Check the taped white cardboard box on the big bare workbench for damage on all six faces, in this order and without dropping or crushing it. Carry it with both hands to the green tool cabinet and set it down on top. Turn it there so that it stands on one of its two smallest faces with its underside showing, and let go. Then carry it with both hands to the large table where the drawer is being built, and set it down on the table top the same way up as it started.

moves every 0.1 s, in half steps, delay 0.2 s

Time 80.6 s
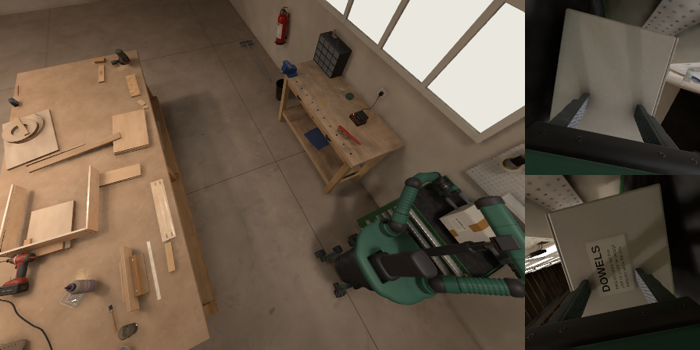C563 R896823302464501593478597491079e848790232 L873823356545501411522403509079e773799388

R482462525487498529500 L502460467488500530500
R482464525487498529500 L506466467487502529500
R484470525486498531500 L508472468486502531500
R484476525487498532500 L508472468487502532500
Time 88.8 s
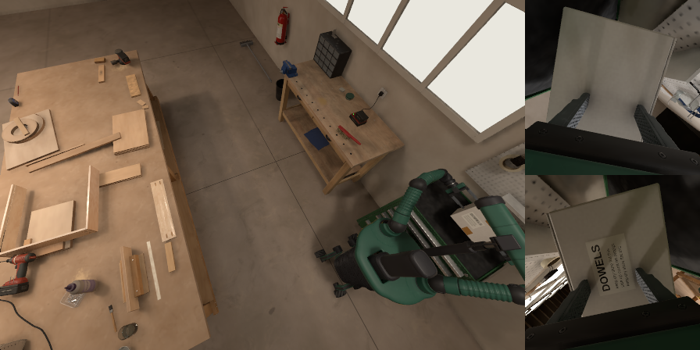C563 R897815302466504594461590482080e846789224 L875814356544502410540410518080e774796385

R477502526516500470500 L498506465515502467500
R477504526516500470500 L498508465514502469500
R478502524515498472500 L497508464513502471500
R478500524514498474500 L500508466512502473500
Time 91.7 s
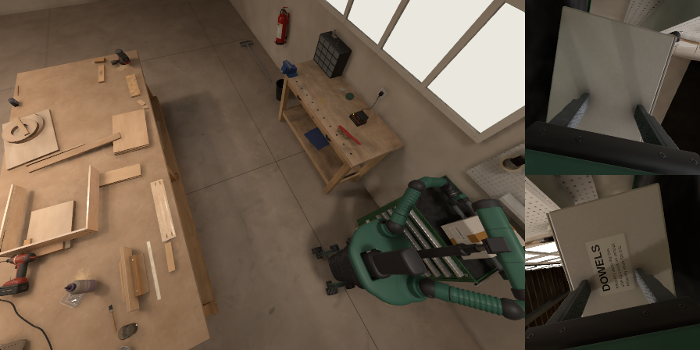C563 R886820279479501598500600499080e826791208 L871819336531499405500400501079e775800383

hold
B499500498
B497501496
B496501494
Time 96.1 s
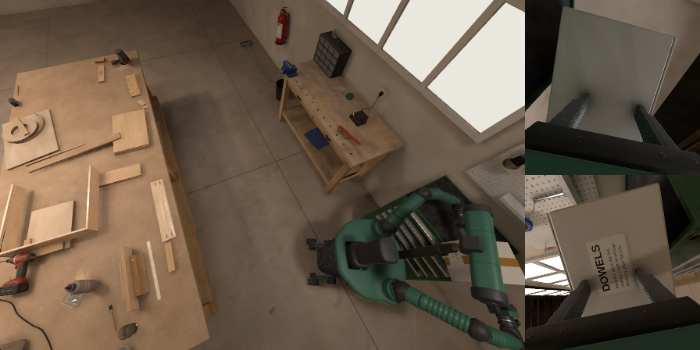C563 R853820236512501599500600499080e772791187 L856820294498499400501400501079e781800370

B492502486
B491502486
B490502485
B490502484
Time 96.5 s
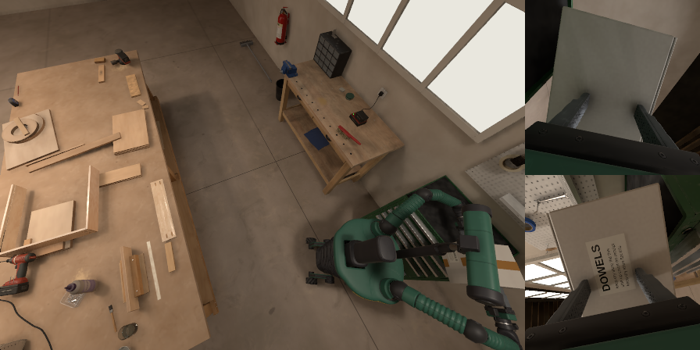C563 R848820231516501599500600499080e765791186 L854819290495499400501400501079e781800368

B491502483
B491502484
B491502485
B491502486
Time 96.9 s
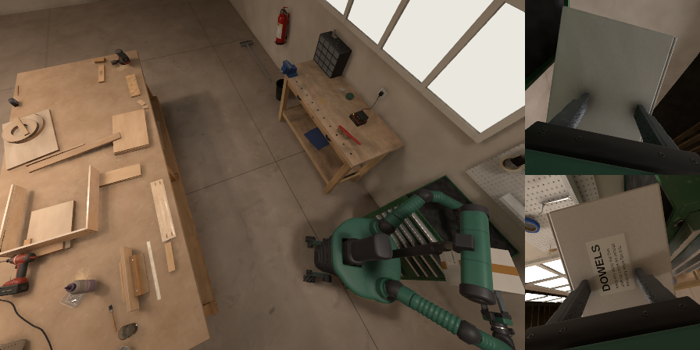C563 R841820226521501598500600499080e757791185 L850819284490499401501400501079e782800366

B492502488
B494501490
B495501492
B497501494
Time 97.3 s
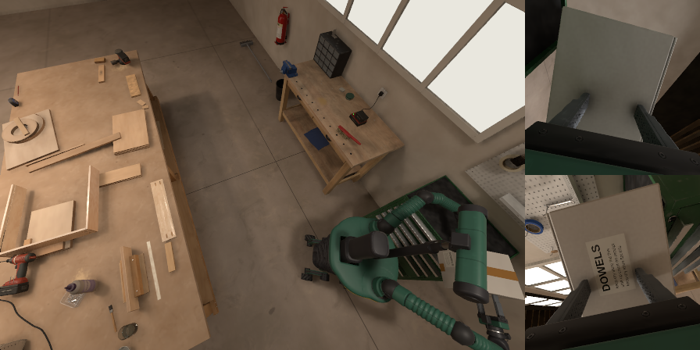C563 R835820222524501597500600499080e750791184 L846819280486499401501400501079e782800364

B499500496
hold
B498500498
B496501495
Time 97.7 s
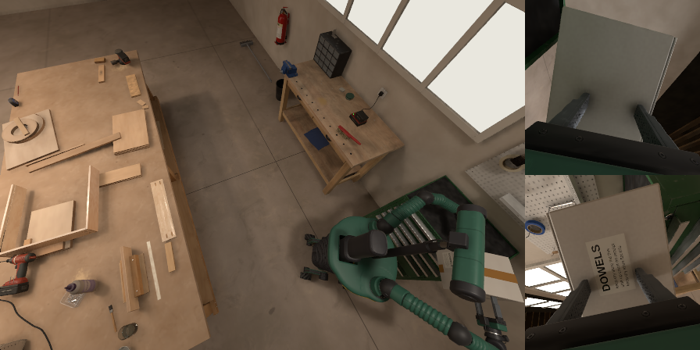C563 R834820221526501597500600499080e748791184 L846819278484499401501400501079e782800363

B495501493
B495501490
B493502488
B492502487
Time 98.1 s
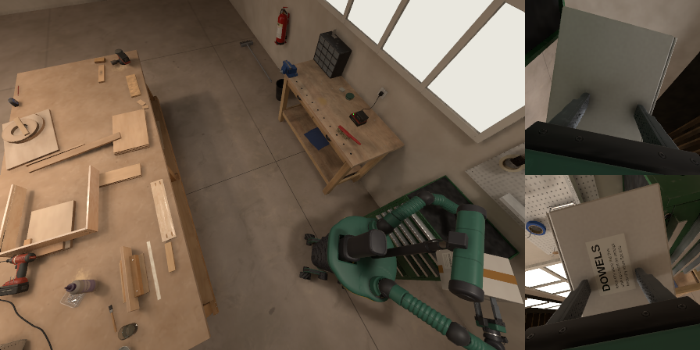C563 R831820219528501596500600499080e744791184 L844819276482499402501400501079e782800362

B491502485
B490502484
B490502484
B491502484
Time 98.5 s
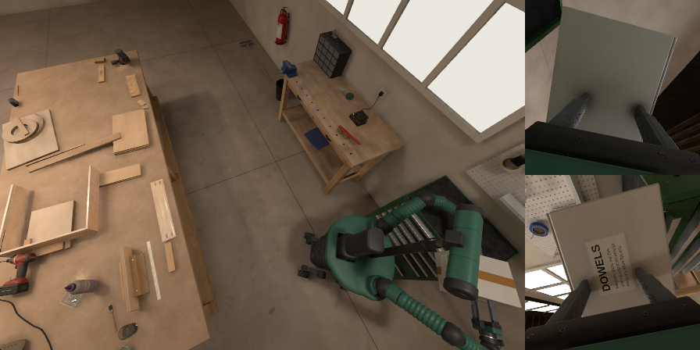C563 R825820215532501595499600499080e736791184 L840819272478499402501400501079e782800361

B491502484
B491502485
B492501486
B493501488
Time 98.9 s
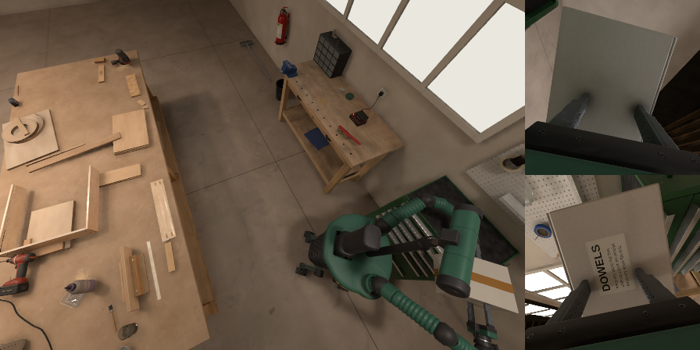C563 R818820211536501593499600499080e727791184 L836819267473499404501400501079e782800358

B494501490
B495501492
B497501495
hold
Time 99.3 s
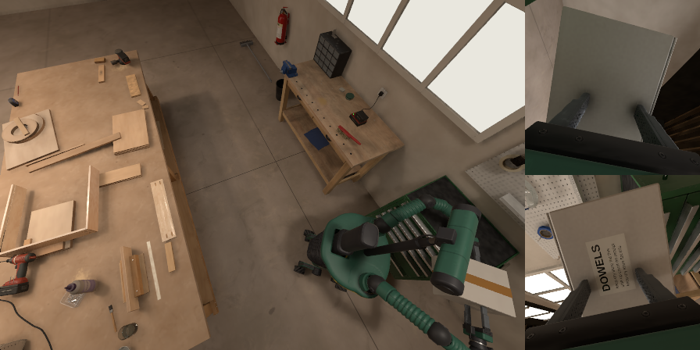C563 R812820208540501592499600499080e722791185 L832819263470499405501400501079e782800357

B499500499
B498500497
B497501494
B495501492
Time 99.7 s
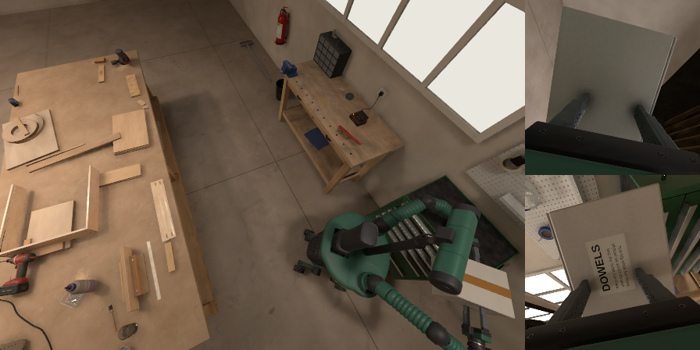C563 R811820208540501591499600499080e720791185 L832820263469499405501400501079e782800357

B494501490
B493501488
B492502486
B491502485
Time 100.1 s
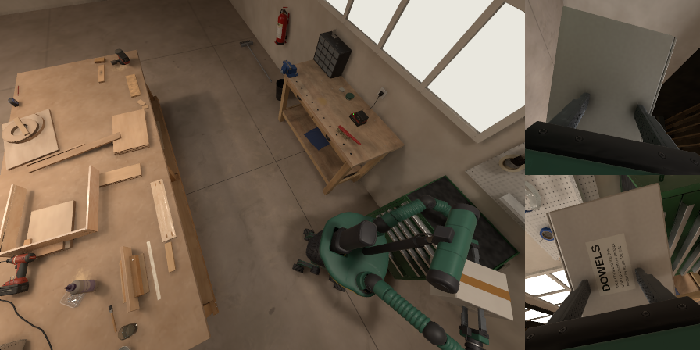C563 R807820206543501590499600499080e715791185 L829819260467499406501400501079e782800355

B490502484
B490502484
B490502484
B491502484
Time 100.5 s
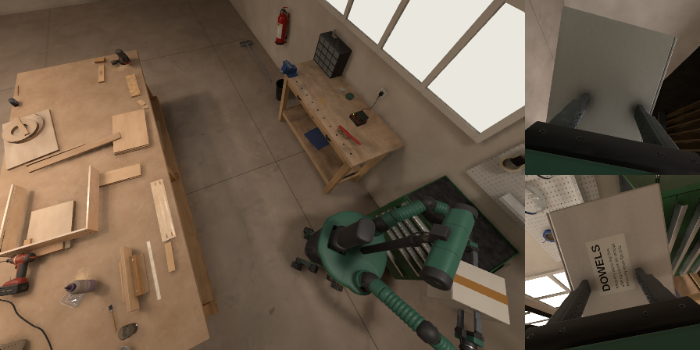C563 R799820202547501588499600499080e706791187 L824819256462499407501400501079e781800353

B491502485
B492502487
B493501489
B494501491
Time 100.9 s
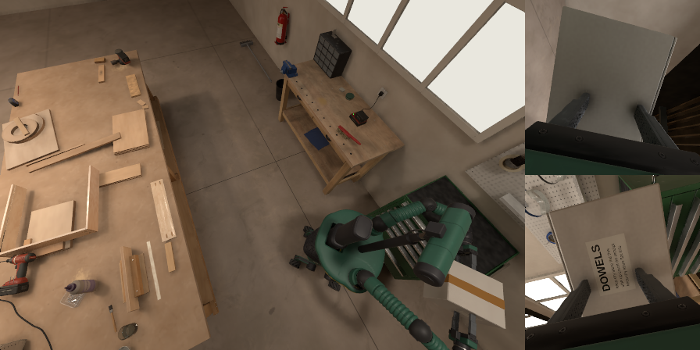C563 R792820200551501586499600499080e698791188 L819819252458499409501400501079e781800351

B496501493
B498501495
hold
B499500498
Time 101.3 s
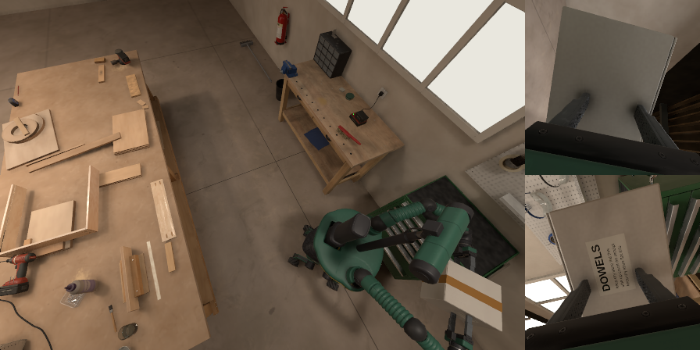C563 R787820198554501584499600499080e695791189 L816819250455499410501400501079e781800350

B498500497
B496501494
B495501491
B494501490
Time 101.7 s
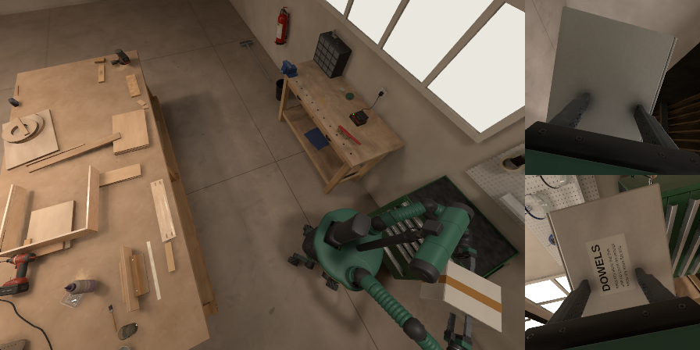C563 R786820198554501584499600499080e693791190 L815820249455499411501400501079e781800350

B492501488
B491502486
B491502485
B491502484
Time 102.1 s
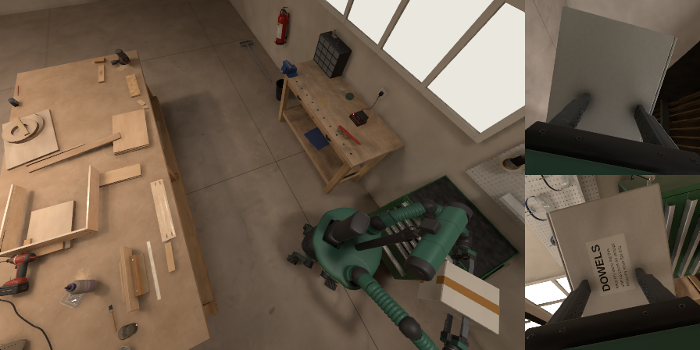C563 R780820196557501582499600499080e686791192 L811820246452499413501400501079e780800348

B490502483
B490502484
B491502485
B492502485
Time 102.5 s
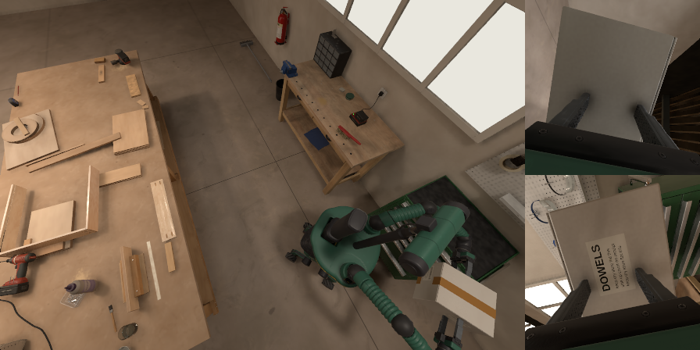C563 R772820194561501579499600499080e678791194 L806819243447499415501400501079e780800346

B492502487
B493501489
B495501491
B496501494
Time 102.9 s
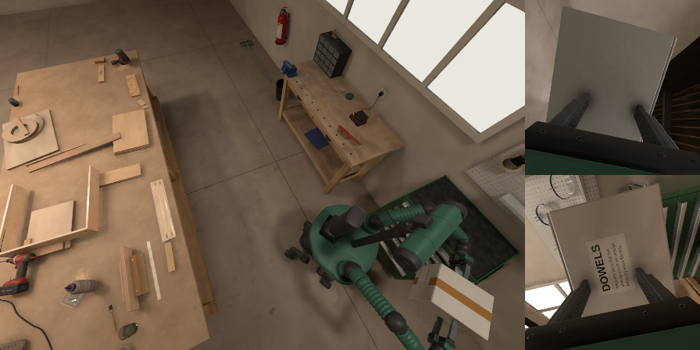C563 R765820193565501576499600499080e671791197 L800819240444499417501400501079e779800344

B498500496
B499500498
B499500498
B497501496
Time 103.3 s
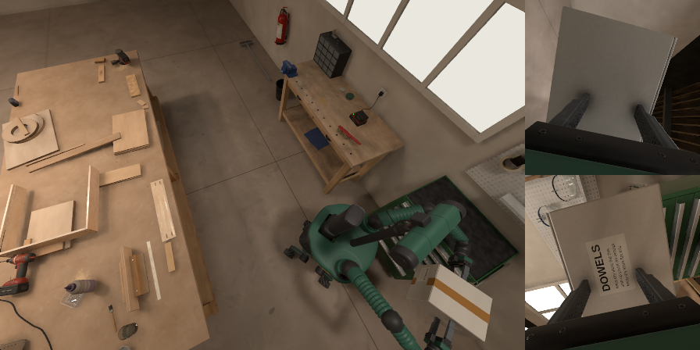C563 R762820193566501575499600499080e669791198 L798819239442499418501400501079e779800344

B496501493
B494501490
B493501488
B492502486
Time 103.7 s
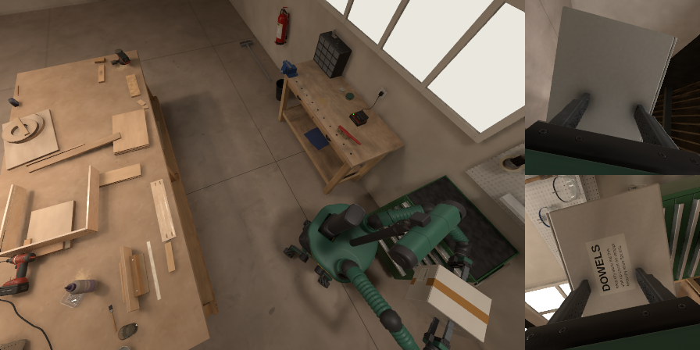C563 R759820192567501574499600499080e666791199 L796819238441499419501400501079e778800343

B491502485
B490502484
B490502484
B490502484
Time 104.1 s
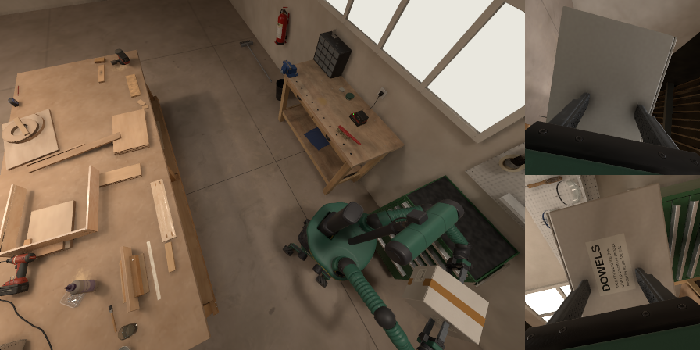C563 R752820191570501571499600499080e658791203 L791819235437499422501400500079e778800341

B491502485
B492502487
B493501489
B495501491
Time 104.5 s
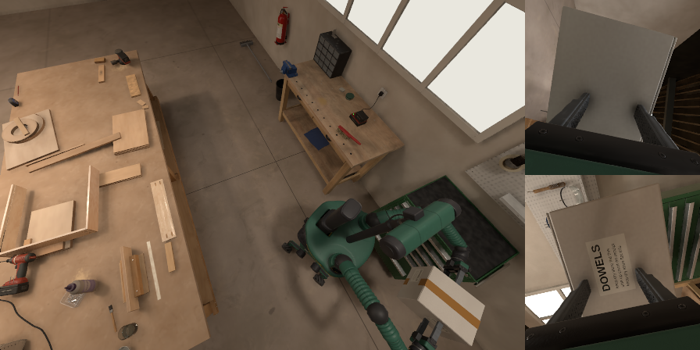C563 R744820191574501568499600499080e651791207 L785819233434499425501400500079e777800339

B497501493
B498501496
B498500499
B495500500
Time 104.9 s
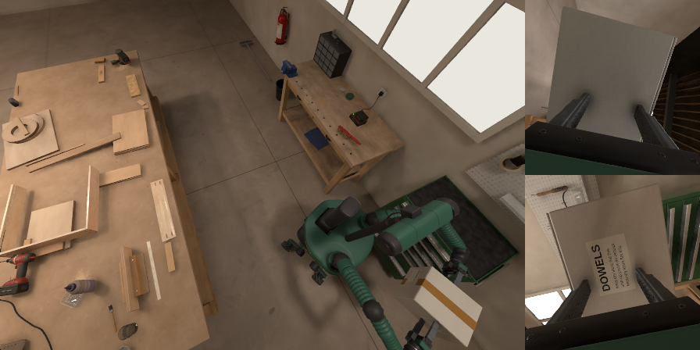C563 R739820191575501566499600499080e648791209 L782819232432499427501400500079e776800338

B490500500
B484500500
B478500500
B473500500
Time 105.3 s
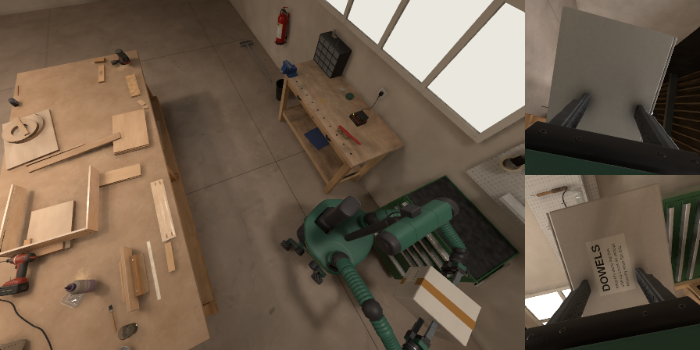C563 R738820193575501566499600500080e645791212 L780820234432499427502400500079e773800341

B468500500
B462500500
B457499500
B453499500
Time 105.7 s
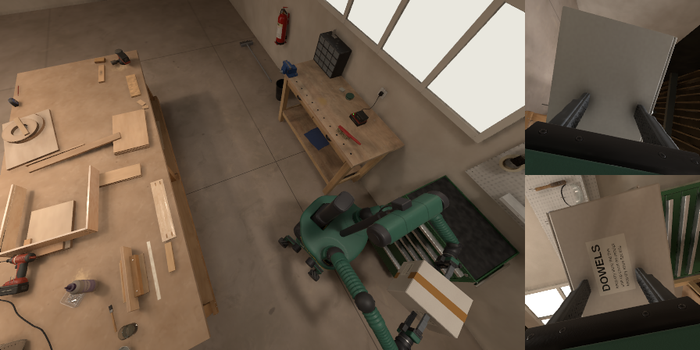C563 R728820202575501566499600499080e635791222 L771820243432499427501400500079e763799352

B449500500
B445500500
B442500500
B438500500
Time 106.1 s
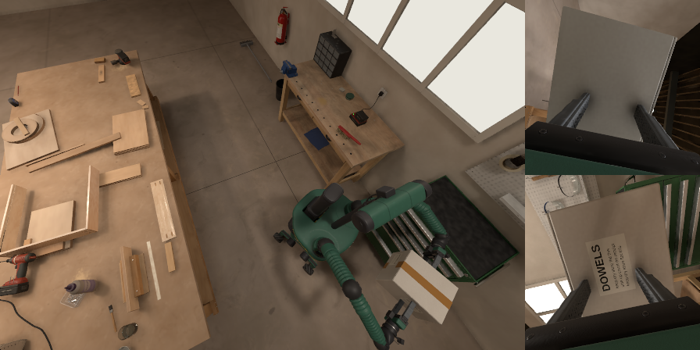C563 R713820218575501566499600499080e619791238 L755819259432499427501400500079e748799368

B435500499
B433500499
B431499500
B430499500
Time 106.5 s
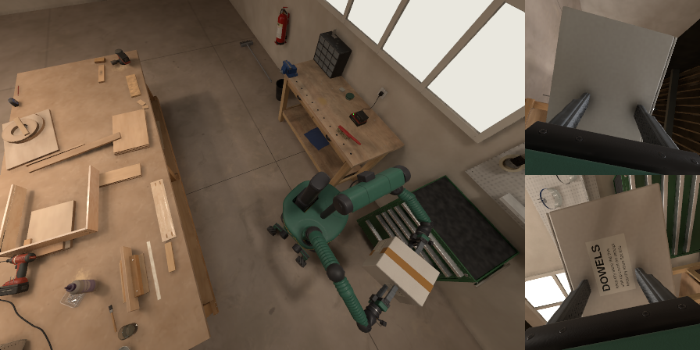C563 R694820238576501566499600499080e599791259 L736819279432499427501400500079e728800388

B429500500
B428500500
B428500500
B428500499
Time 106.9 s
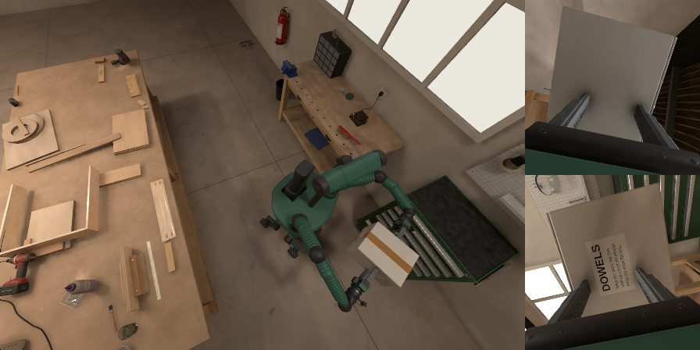C563 R671820260576501566499600499080e577791281 L714819301432499427501400500079e706800411

B429500499
B430500500
B432500500
B435499500
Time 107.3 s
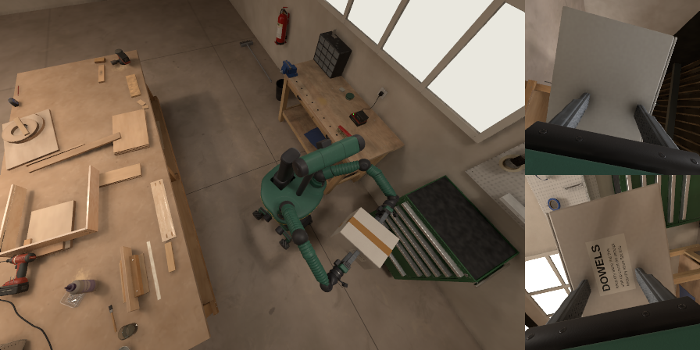C563 R649820284576501565499600499080e555791304 L691819325432499427501400500079e684800434

B437499500
B440500500
B443500499
B447500499
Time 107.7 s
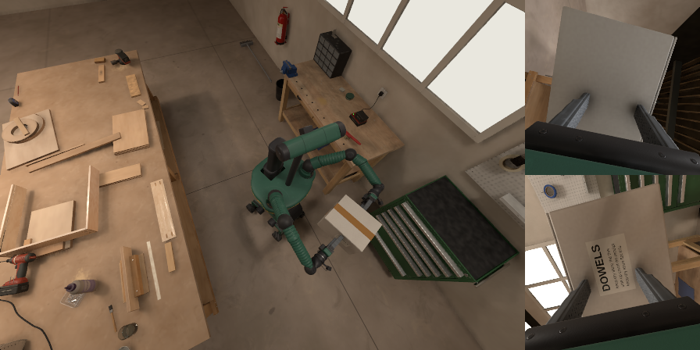C563 R629820304576501565499600499080e536791325 L671819345432499427501400500079e664800454

B451500500
B456500500
B460500500
B465500500
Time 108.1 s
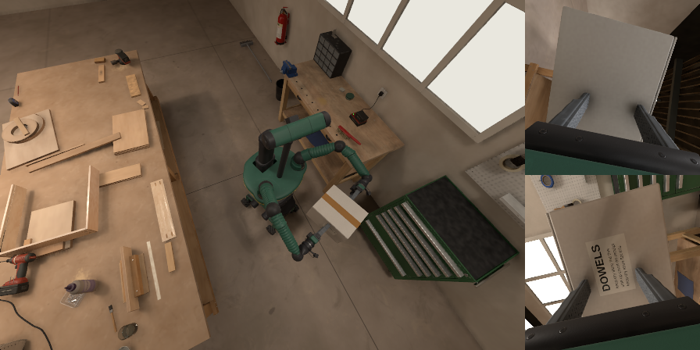C563 R613820321576501565499600499080e520791341 L655819362431499427501400500079e649800470

B471500500
B476500500
B481500500
B487500500
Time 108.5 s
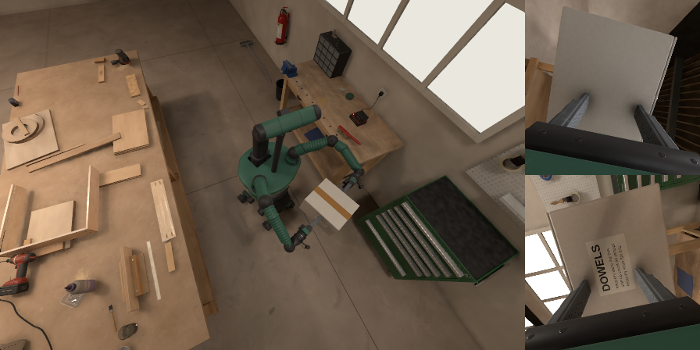C563 R603820332576501565499600499080e511791351 L645819373431499427501400500079e640800480

B493500500
B497500500
B496500500
B491499500
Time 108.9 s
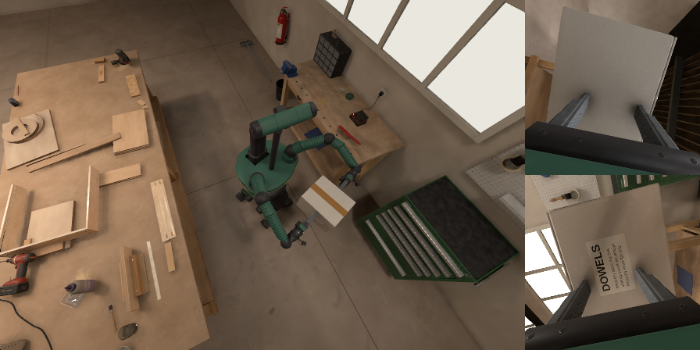C563 R599820336576501565499600499080e508791353 L641819376431499427501400500079e637800483

B485499500
B479500500
B473500500
B468500500
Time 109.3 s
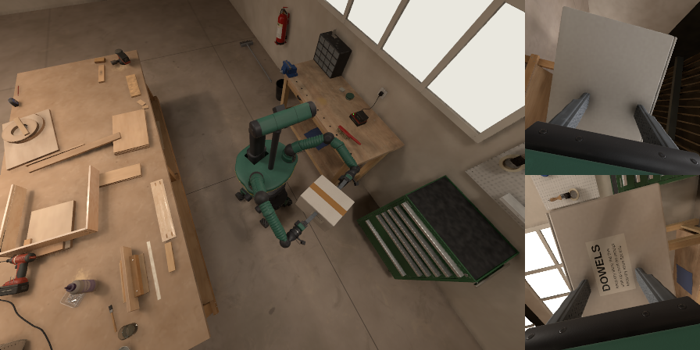C563 R596820338576501565499600499080e503791358 L638820379431499427502400500079e632799487

B463500500
B458500500
B453500500
B449500501
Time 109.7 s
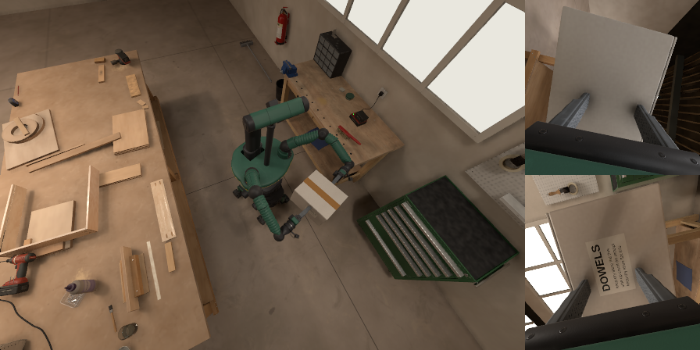C563 R586820349576501565499600499080e492791370 L628820390431499427502400500079e621799499

B445500501
B442500500
B438499500
B435499500
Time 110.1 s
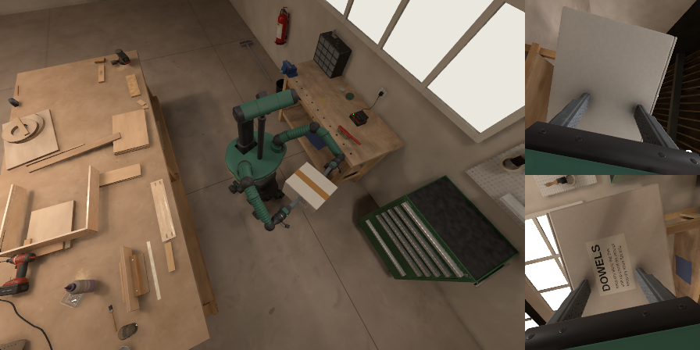C563 R570820367576501565499600499080e476791387 L612819408432499427501400500079e604799517

B433500500
B432500501
B430500501
B428500500
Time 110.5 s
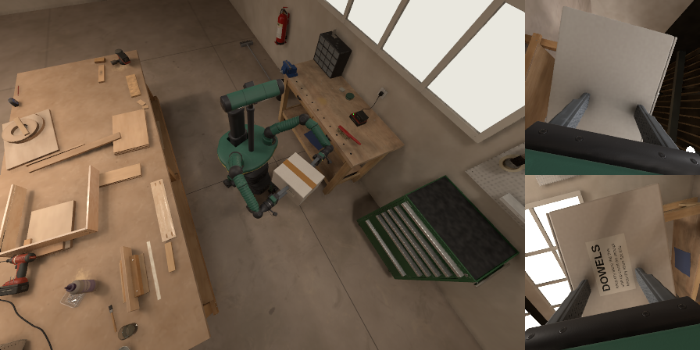C563 R549820388576501565499600499080e455791409 L591819429432499427501400500079e584800538

B428500500
B428499500
B428499500
B429500501
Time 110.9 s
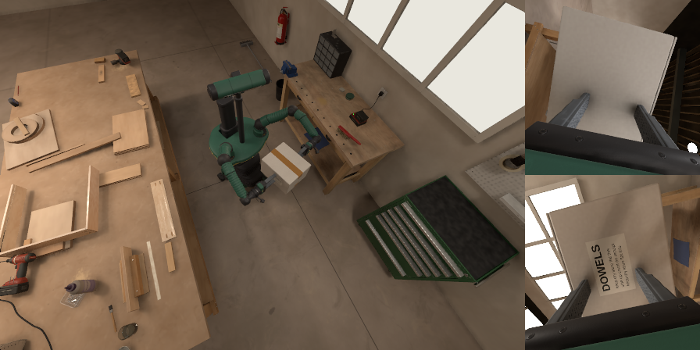C563 R527820411575501566499600499080e433791432 L569819452432499427501400500079e561800561

B430500501
B432500500
B434500500
B436499500
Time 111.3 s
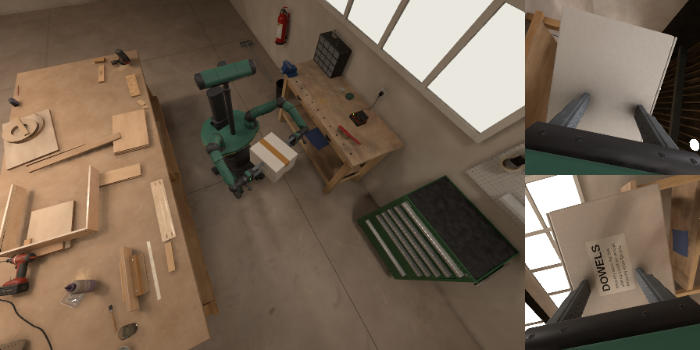C563 R505820434575501566499600499080e411791454 L547819475432499427501400500079e540800584

B439499501
B443500501
B447500500
B451500500
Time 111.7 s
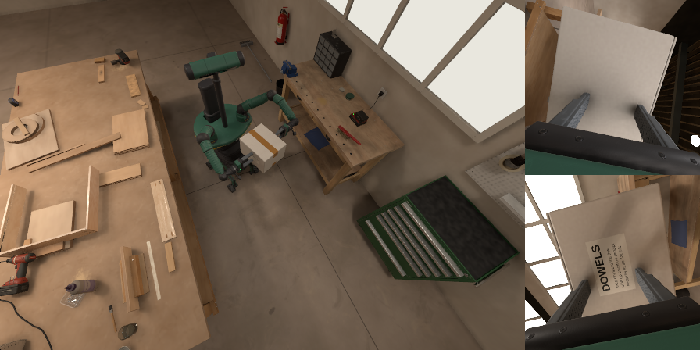C563 R486820454575501566499600499080e392791474 L528819495432499427501400500079e521800604

B455500500
B460500500
B465500500
B470500500
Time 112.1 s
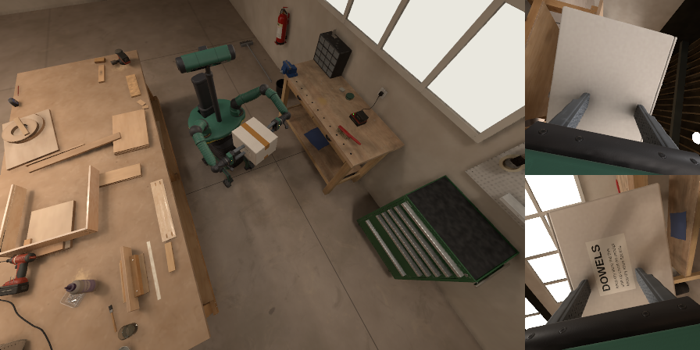C563 R471820469575501566499600499080e378791488 L513819511432499427501400500079e506800618

B475500500
B480500500
B486500500
B492500501
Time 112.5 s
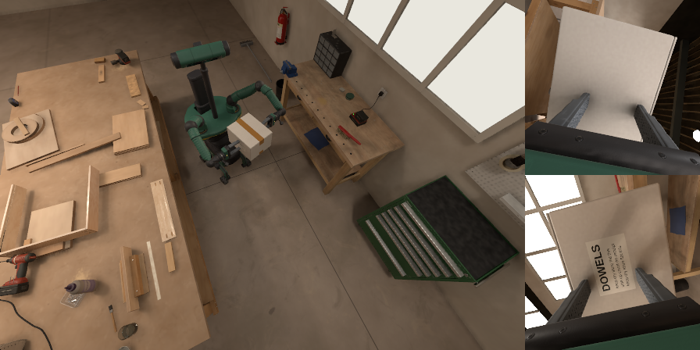C563 R462820479575501566499600499080e370791497 L504819520432499427501400500079e498800627

hold
hold
hold
hold
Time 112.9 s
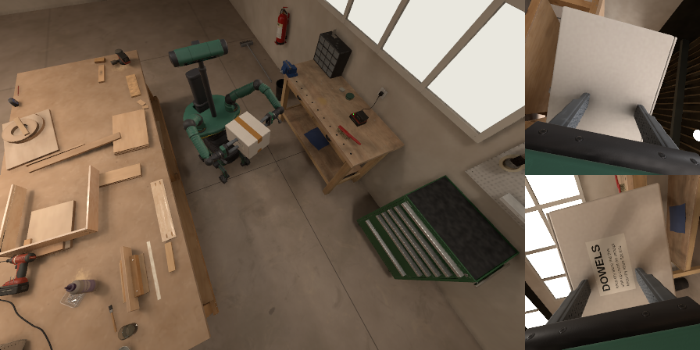C563 R460820481575501566499600499080e369791498 L502819522432499427501400500079e497800628

hold
hold
hold
hold
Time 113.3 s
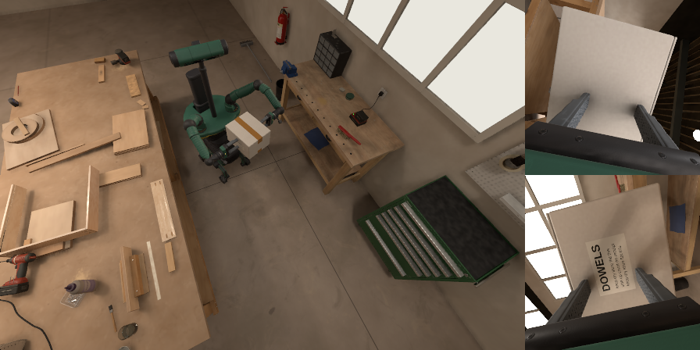C563 R460820481575501566499600499080e369791498 L502819522432499427501400500079e497800628

hold
hold
B499500499
B498499496
B496499494
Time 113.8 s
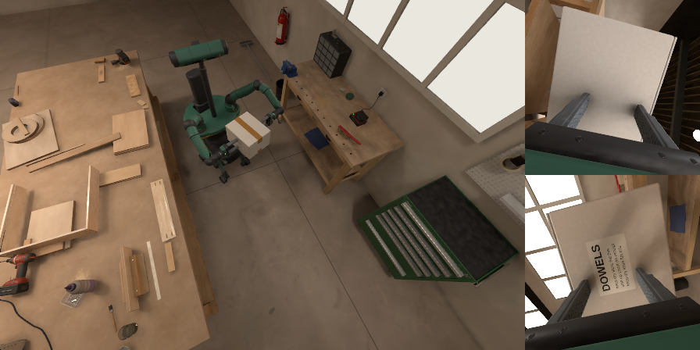C563 R460820481575501566499600499080e369791498 L502819522432499427501400500079e497800628

B495498492
B494497489
B493497487
B492497486
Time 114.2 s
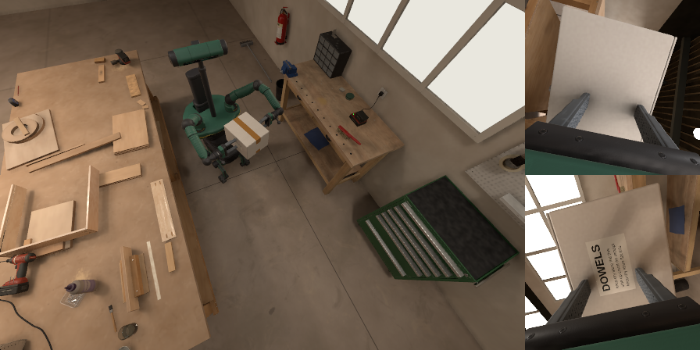C563 R455820480577501564499600499080e364791500 L498819520430499429502400500079e495800626

B491497485
B490497484
B491497483
B491497484
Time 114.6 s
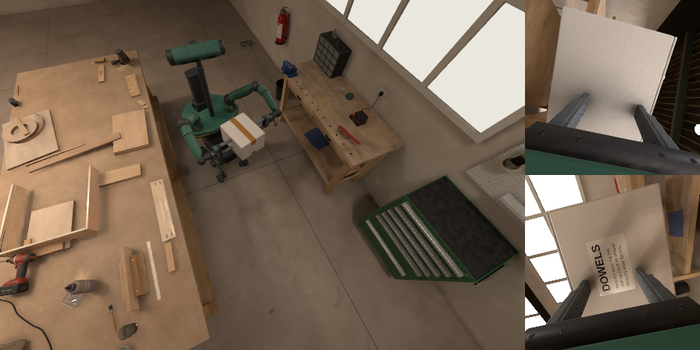C563 R446820478580501560499600499080e356791503 L491819516427499432501400500079e493800623

B491497485
B492497486
L470488488 B493497488
B494498490
